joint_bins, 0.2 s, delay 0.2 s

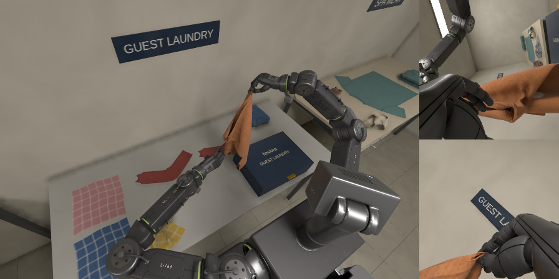R joints 112 57 -72 98 91 -55 16, 566 -182 642, 46 30 -83, 69 46 55, 0, tips 15 39 103, 19 46 107, 4 36 104, -11 38 102, -24 40 91. L joints 79 58 -88 124 11 1 10, 494 25 403, 78 -52 -34, 39 84 -38, 48, tips 13 -9 104, 17 -70 105, 3 -70 105, -11 -70 102, -23 -72 92. Torso joints 832. Base. Camera 86 314 1116, 54 -34 -77, -49 -87 5

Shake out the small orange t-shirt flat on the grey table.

123 125 133 118 143 126 107 0 128 128 128 128 128 128 128 128 128 128 128 128 128 128 128 134 123 121 120 120 142 123 153 128 128 128 128 128 128 128 128 128 128 128 128 128 128 128 128 128 128 128
